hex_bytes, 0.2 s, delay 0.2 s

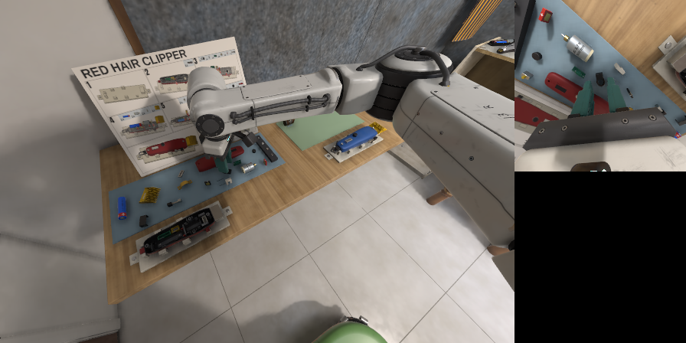R -96 411 321, 0 100 0, -20 0 -98, 27. Base. Head -28 54. Camera 1305, 0 81 58, 100 0 0

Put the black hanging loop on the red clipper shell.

7F280086B800800800B65800800800800800
